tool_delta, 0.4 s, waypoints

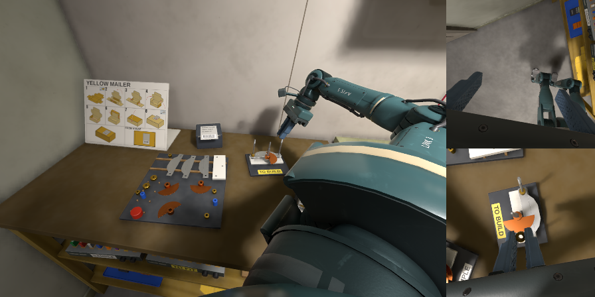R 222 356 564, -39 92 -3, -7 1 100, 13. L -559 141 -150, 0 100 0, 67 0 74, 110. Base. Head -48 37. Camera 499, 0 60 80, 100 0 0

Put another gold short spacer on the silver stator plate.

R482513500499499500494 L500500500 B500500500
